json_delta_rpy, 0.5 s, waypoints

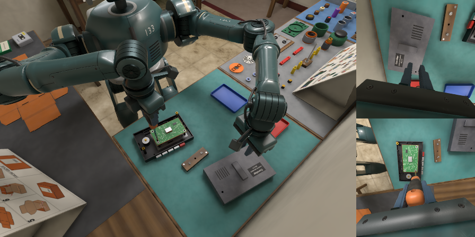R 416 -47 210, -2 1 -100, 95 33 -1, 32. L 580 190 111, 0 0 -100, -100 -7 0, 18. Base. Camera 756 -77 676, -53 18 -83, 39 92 -5

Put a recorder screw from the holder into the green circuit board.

{"right": {"position": {"x": 0.9, "y": 2.7, "z": 0.1}, "rotation": {"roll": 0.7, "pitch": 0.0, "yaw": 64.6}, "grip": 0.00}, "left": {"position": {"x": 0.3, "y": -0.2, "z": -0.3}, "rotation": {"roll": 0.0, "pitch": -0.1, "yaw": 0.0}}, "base": {"forward": -0.2, "left": 0.0, "turn_left": 0.0}}
